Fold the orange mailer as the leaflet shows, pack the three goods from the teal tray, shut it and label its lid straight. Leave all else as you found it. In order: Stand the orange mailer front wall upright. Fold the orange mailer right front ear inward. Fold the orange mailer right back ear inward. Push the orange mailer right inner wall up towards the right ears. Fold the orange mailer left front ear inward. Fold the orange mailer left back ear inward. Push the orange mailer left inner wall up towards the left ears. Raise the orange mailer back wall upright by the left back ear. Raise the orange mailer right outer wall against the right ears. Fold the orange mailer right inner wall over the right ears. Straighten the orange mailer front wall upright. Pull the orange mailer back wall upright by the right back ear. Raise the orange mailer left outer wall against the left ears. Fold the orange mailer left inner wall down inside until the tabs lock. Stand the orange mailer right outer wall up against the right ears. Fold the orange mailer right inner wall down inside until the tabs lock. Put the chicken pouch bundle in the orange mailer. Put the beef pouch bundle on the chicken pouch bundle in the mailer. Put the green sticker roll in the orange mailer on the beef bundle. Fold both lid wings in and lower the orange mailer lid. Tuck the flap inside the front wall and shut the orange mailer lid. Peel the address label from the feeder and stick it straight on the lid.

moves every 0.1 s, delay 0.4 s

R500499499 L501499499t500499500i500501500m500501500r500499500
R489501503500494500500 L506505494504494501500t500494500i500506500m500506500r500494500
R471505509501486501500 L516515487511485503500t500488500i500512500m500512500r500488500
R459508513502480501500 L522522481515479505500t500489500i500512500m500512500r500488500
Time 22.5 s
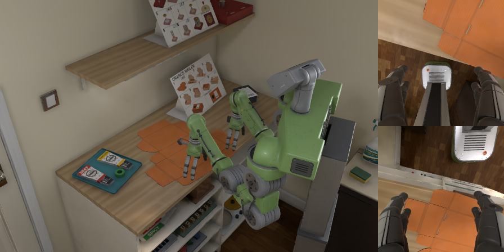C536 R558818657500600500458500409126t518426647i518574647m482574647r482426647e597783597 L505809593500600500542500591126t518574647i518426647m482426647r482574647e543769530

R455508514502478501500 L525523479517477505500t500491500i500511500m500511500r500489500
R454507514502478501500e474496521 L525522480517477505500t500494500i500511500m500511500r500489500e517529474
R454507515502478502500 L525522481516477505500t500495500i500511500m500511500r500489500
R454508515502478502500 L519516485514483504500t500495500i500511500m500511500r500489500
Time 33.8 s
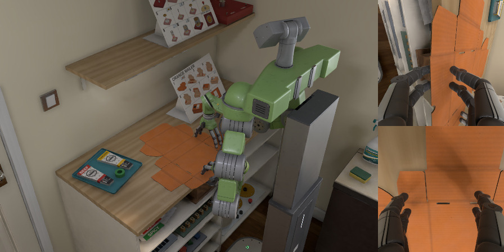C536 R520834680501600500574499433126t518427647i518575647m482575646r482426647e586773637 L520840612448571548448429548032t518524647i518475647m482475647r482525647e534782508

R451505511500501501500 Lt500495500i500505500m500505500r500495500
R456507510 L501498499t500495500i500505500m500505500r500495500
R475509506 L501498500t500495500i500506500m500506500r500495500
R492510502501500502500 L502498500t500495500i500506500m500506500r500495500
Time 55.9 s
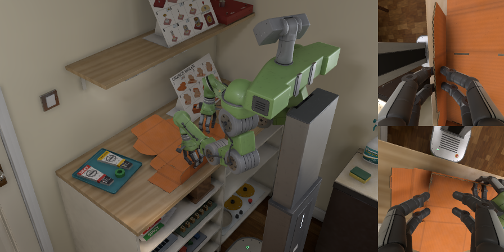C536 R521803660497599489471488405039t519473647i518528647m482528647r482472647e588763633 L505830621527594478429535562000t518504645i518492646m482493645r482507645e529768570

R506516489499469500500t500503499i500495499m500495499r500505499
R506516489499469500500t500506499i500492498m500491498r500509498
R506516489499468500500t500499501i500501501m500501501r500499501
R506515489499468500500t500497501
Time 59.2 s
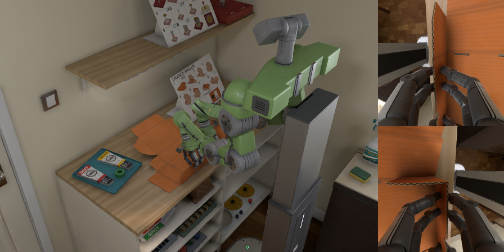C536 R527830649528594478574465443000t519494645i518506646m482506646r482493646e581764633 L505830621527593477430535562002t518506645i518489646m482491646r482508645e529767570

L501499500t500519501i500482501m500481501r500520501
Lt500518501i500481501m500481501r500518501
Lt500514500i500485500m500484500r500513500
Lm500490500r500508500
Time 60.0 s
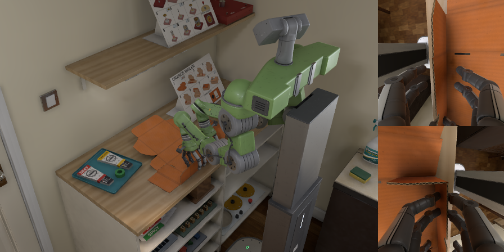C536 R527830649528594478574465443000t519494645i518506646m482506646r482493646e581763633 L506831621527593476430536562063t518540646i518461647m482461646r482539646e529768570

R501501500
Ri500465475m500465474r500534477
R501501499 L500499499
hold
L501499499
L501495499501499501500
L501476499508495510500
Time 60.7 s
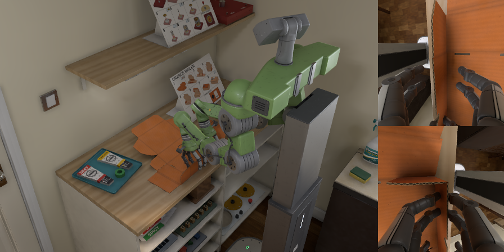C536 R527831649528594478574465443000t519494645i518506646m482506646r482493646e581764633 L505830621527593476430536562066t518541646i518459646m482460646r482541646e529767570

L502458497515489519500
L502460495511482517500
L500474494504478508500
L497484496500476502500
L496487496499476501500
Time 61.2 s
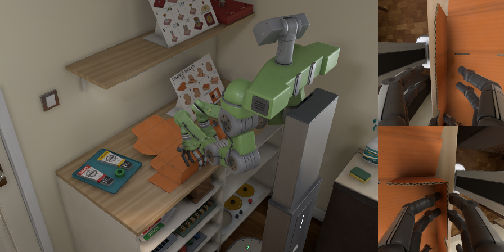C536 R527831649528594478574465443000t519494645i518506646m482506646r482493646e581764633 L505824621519597485424524560066t518541646i518459646m482460646r482541646e535768562

L497489496498476501500
L497491494498476501500
Rm500464474r500533478 L497493493499476501500
L497494493500476501500
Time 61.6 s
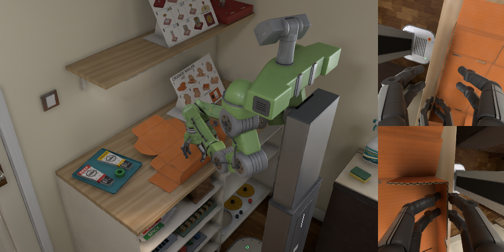C536 R528831649528594478574465443000t519494645i518506646m482506646r482493646e581764633 L504814619510599495407511535066t518541646i518459646m482460646r482541646e537768558

L498497494499476501500
R501500500 L498500495499476501500
L497502495499477501500
L497502495499477501500
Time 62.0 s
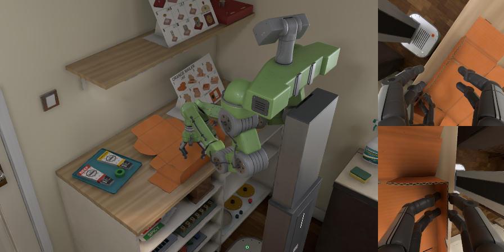C536 R527831649528594479574465443000t519494645i518506646m482506646r482493646e581764633 L503810617509600497400509500066t518541646i518459646m482460646r482541646e537768556

L497503495499476501500
Re498494501 L498505495499476502500
L498506495499477502500
L498505495499477501500
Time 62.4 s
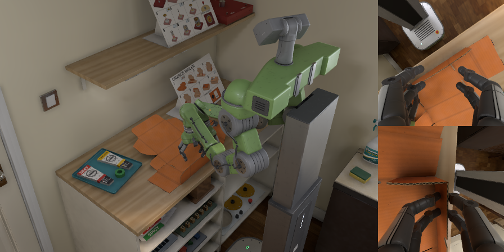C536 R527831649528594478574465443000t519494645i518506646m482506646r482493646e581764633 L501810615509600499406508466066t518541646i518459646m482460646r482541646e538771555

L498505495499476501500
L497504495499476501500
L498504495499476501500
L498503495499477502500
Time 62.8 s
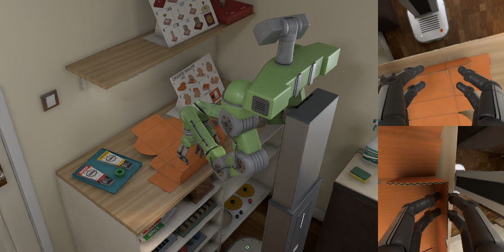C536 R527831649528594478574465443000t519494645i518506646m482506646r482493646e580762633 L500812613507600500423505437066t518541646i518459646m482460646r482541646e538776554

L498503495499477502500
L497503496499476502500
L497503496499476501500
L498502495500476501500
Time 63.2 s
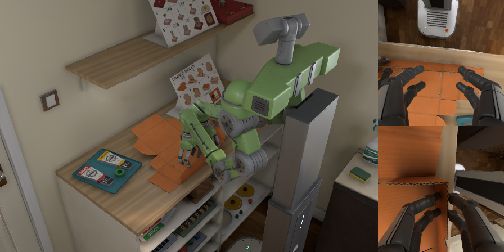C536 R527831649528594478574465443000t519494645i518506646m482506646r482493646e581762633 L499814611505600501450503414066t518541646i518459646m482460646r482541646e539779553

L498502495500476501500
L498502495499476502500
L498502495499477502500
L498501496499478501500
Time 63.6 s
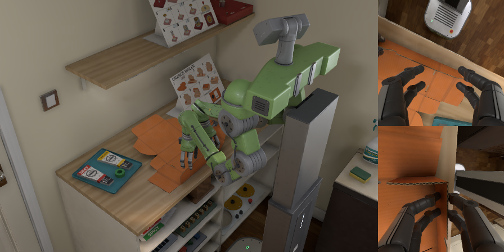C536 R527831649528594478574465443000t519494645i518506646m482506646r482493646e581762633 L497816610503600501482501402066t518541646i518459646m482460646r482541646e540781552

L499501497499486500500
hold
Rt499522487i500465474m500464473r500533479
hold
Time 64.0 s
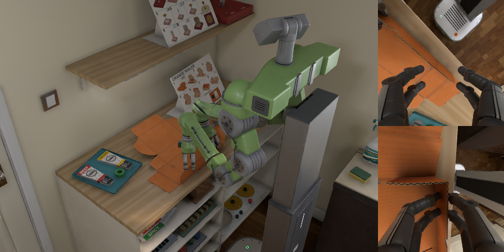C536 R527831649528594478574465443000t519494645i518506646m482506646r482493646e581762633 L496817608500600500516500401066t518541646i518459646m482460646r482541646e540782551

hold
hold
L501499500
R502500499
hold
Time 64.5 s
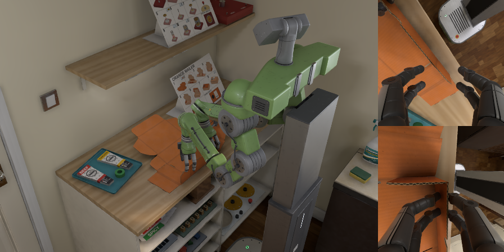C536 R527831649528594478574465443000t518494645i518506646m482506646r482493646e581762633 L496817607500600500524500403066t518541646i518459646m482460646r482541646e540782551

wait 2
R501502500 L501510501500502501500
R501504500 L501521501500504501500e502510497
Re498501501 L501527502501505500500e503510496
R501504499 L501527502501506500500
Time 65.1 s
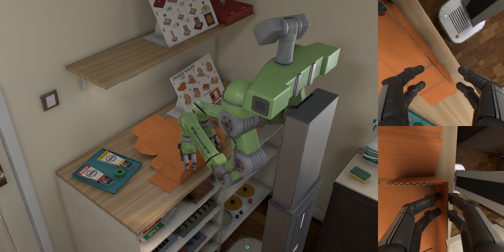C536 R528831649528594479574465443000t518494645i518506646m482506646r482493646e581762633 L496817608500600500524500403066t518541646i518459646m482460646r482541646e540782551

L500522503500513500500
L500515503500520500500
Rt500521488i500464474r500532480 L498508504501525500500
L495502506502528500500
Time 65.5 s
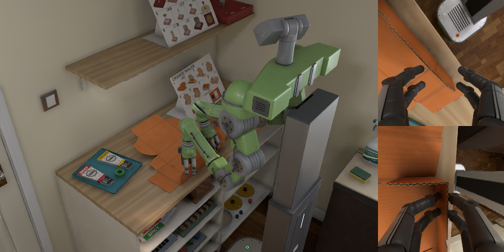C536 R527831649528594479574465443000t518494645i518507646m482506646r482493646e580762633 L496825608500600500519500402066t518541646i518459646m482460646r482541646e541785550

L494499509503528500500
L495499511503528500500
L495499512502527499500
R502504499 L495499513502526499500
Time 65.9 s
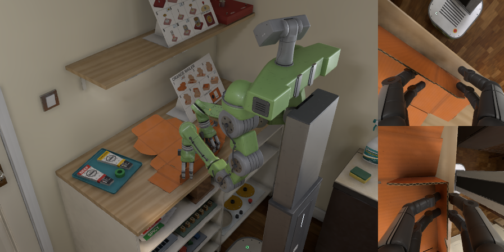C536 R527831649528594479574465443000t518494645i518507646m482506646r482493646e580762633 L495831610500600501484501401066t518541646i518459646m482460646r482541646e541787551

L497498515504522498500
L499498518505517497500r500498500
L499498522505510496500
L499500525505503496500
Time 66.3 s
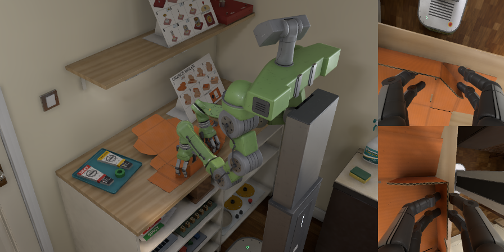C536 R527831649528594479574465443000t519494645i518507646m482506646r482493646e580762633 L493831615503600504447505415066t518541646i518459646m482460646r482542646e538786554

L500500523505499496500
L502499518504498496500
L505497513504497497500r500498501
L507497510504497497500r500499500
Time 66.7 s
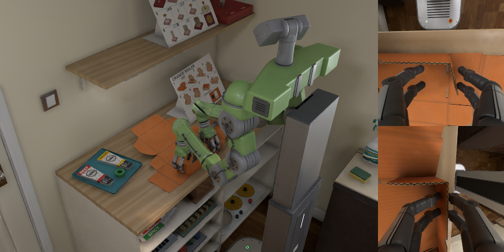C536 R527831649528594479574465442000t519494645i518507646m482506646r482493646e580762633 L492831624509599510435513426066t518541646i518459646m482460646r482542646e534785559

L507498508504498497500r500501500
L506495506504498497500r500501500
L503477501t500498500
L496461496501500500500t500497501
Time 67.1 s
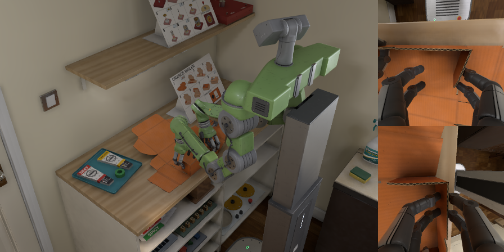C536 R527831649528594479574465443000t519494645i518507646m482506646r482493646e580762633 L494830631513598516438520424067t519542646i518459646m482460646r482540647e532785562

L479473495501506502500
L462496497502512503500
Ri500464473m500463472r500532481 L451511499502515503500
L447514500503516504500t500501499
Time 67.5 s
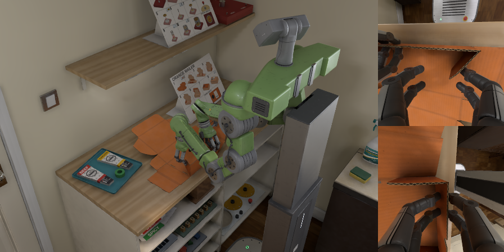C536 R527831649528594478574465443000t519494645i518507646m482506646r482493646e580762633 L495824632515597520440525424067t518542646i518459646m482460646r482541647e532785562

L447514499503516505500
L448513498503517505500
L449513498503517505500
L451514500504515505500
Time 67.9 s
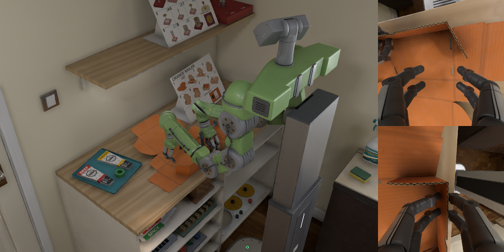C536 R527831649528594478574465442000t519494645i518507646m482506646r482493646e580762633 L476823631515597520425524438065t518540647i518459646m482460646r482541647e521781567

L463522506504510503500
L478528512503505502500
L495522514501502502500
L507509514500500504500
